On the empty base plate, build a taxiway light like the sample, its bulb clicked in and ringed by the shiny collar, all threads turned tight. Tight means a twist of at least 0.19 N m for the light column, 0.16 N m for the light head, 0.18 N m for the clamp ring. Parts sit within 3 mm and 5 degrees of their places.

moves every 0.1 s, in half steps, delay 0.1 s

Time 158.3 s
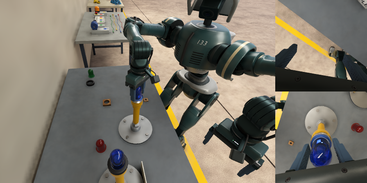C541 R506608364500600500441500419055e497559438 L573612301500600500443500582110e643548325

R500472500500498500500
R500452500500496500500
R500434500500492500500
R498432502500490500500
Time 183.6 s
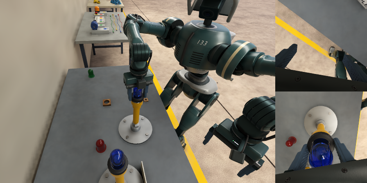C541 R506610363501600499598499522058e497556439 L573612301500600500443500582110e643548325

R500500506502622502500
R500500506502622502500
R500500506502620502500
R502500506502620502500
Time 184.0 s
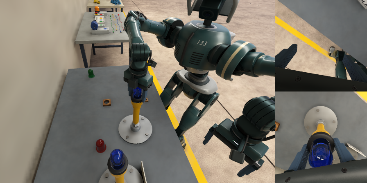C541 R505610363501600499578498437058e498552439 L573612301500600500443500582110e643548325

R502500506504620502500
R502500506504620502500
R502500504504622500500e516476496
R502500504504622500500
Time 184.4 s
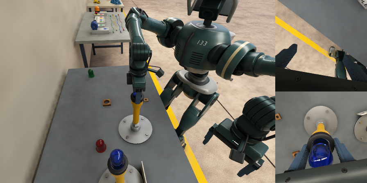C541 R505610364500600498499498400058e500549439 L573612301500600500443500582110e643548325

R502500504502620500500
R502500504502620500500
R502500502502620500500
R502500502502594500500
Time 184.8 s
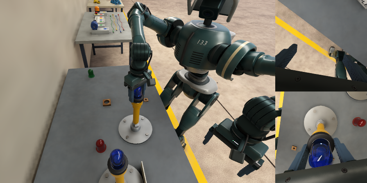C541 R505610364500600499415499447058e504543439 L573612301500600500443500582110e643548325

R500500502502548500500
hold
hold
R500500500502498498511
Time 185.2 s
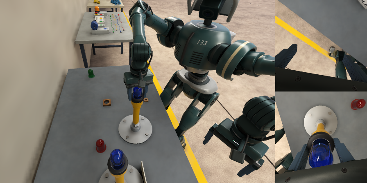C541 R505611364500600499406499466058e505542438 L573612301500600500443500582110e643548325

hold
R500500500500500500500
hold
R500500500500492500500
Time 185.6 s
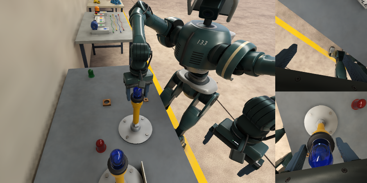C541 R505611364500600500406500466069e505542438 L573612301500600500443500582110e643548325

R500500500500456500500
R500500500500416500500
R500500500500396500500
R500500500500392498500
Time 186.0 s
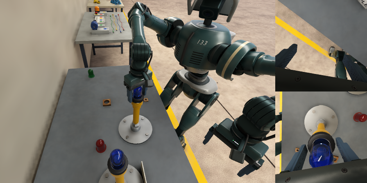C541 R506610364500600500428500431069e503544439 L573612301500600500443500582110e643548325

R500500500502390498500
R500500500500390500500
R500500500500392500500
R500500500500392500500
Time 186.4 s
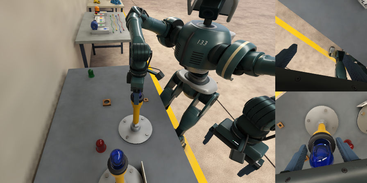C541 R506610364500600500501500400069e500548439 L573612301500600500443500582110e643548325

R500500500500392500500
R500500500500392500500e496510500
R502500500500392498500
R500500500500398500482
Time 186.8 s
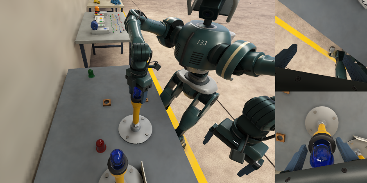C541 R506610364500600500573500431069e499551439 L573612301500600500443500582110e643548325

R500500500500436500500
hold
R500500500500496500500
R500500500500506500500
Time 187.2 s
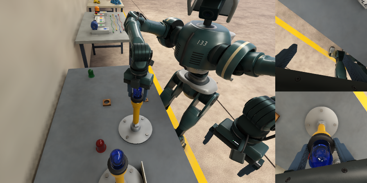C541 R506610364500600500593500464059e498553439 L573612301500600500443500582110e643548325

R500500500500546500500
R500500500500588500490
R498500500500608500500
R498500500500610500500
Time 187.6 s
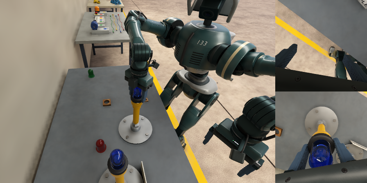C541 R506610364500600500570500428058e499552439 L573612301500600500443500582110e643548325

R498500502500610502500e510478500
R498500502500610502500
R498500502500610502500
R496500502500612502500
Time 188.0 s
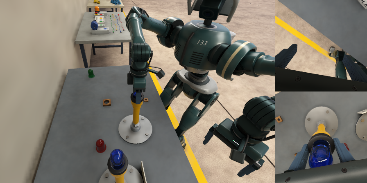C541 R506611364500600500496500400058e500548439 L573612301500600500443500582110e643548325

R496500504500612502500
R496500504500608502500
R498500504500590502500
R500500502500570500500
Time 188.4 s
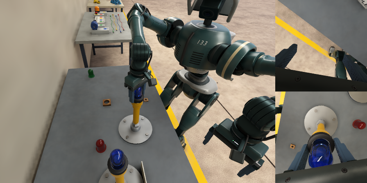C541 R505611364500600499427500431059e503545439 L573612301500600500443500582110e643548325

R500500502500550500500
R500500502500542500500
R500500500500530500500
R502500500500522500500
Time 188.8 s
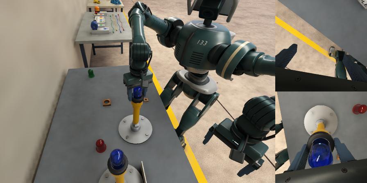C541 R505611364500600500410500457060e504543438 L573612301500600500443500582110e643548325

R500500500500516500500
R500500500500512500500
R500500500500508500500
hold
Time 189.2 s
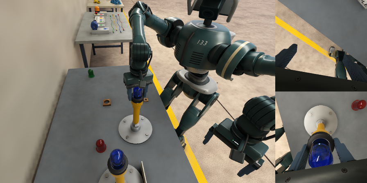C541 R505611364500600500407500464059e504543438 L573612301500600500443500582110e643548325

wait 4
R500502500
hold
hold
R500502500500504500511
hold
hold
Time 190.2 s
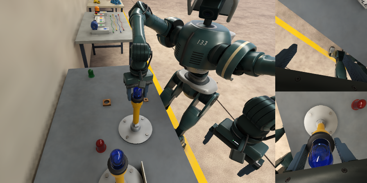C541 R505611364500600500406500465067e504543438 L573612301500600500443500582110e643548325

hold
R500490500500500500521
R500474500500498500500
R500450500500494500500
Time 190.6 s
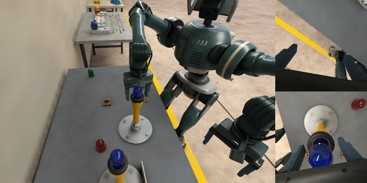C541 R505610364500600500406500466083e504543438 L573612301500600500443500582110e643548325

R500426500500488500500
R500414502500484500500
R500420504500484500500
R498438516500484500500e510472516
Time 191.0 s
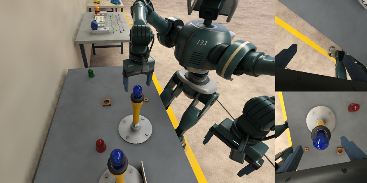C541 R506594365500600500410500457090e507538440 L573612301500600500443500582110e643548325

R496460534500486500500
R491480560500486500500
R489496586500482500500
R487504600500478498500
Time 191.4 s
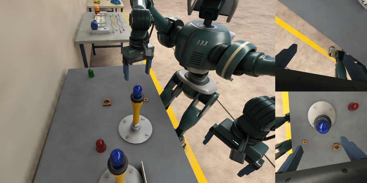C541 R504586374500600499415499447090e506532447 L573612301500600500443500582110e643548325

R487504600502480498500
R489500582502484500500
R493496560
R496496536
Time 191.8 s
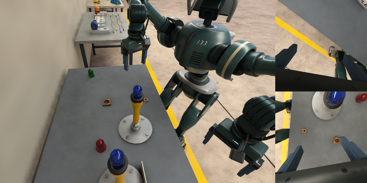C541 R502587394500600499423500436090e498528467 L573612301500600500443500582110e643548325

R498498514
hold
hold
R500500500
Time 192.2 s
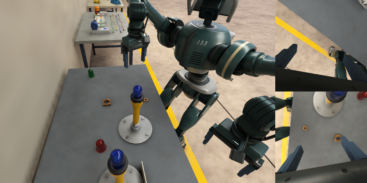C541 R502586397500600500423500436090e497528472 L573612301500600500443500582110e643548325

hold
R500500500500498500500
hold
hold
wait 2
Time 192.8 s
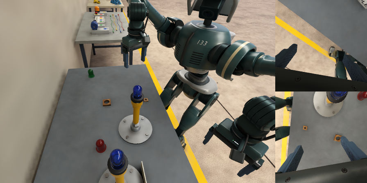C541 R502586397500600500423500436090e497528472 L573612301500600500443500582110e643548325

hold
hold
hold
hold
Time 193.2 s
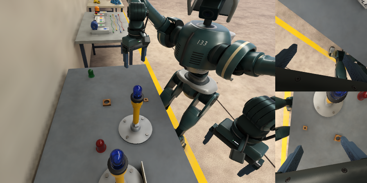C541 R502586397500600500423500436090e497528472 L573612301500600500443500582110e643548325

hold
hold
hold
hold
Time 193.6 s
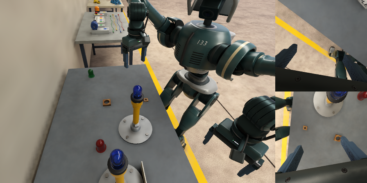C541 R502586397500600500423500436090e497528472 L573612301500600500443500582110e643548325

done
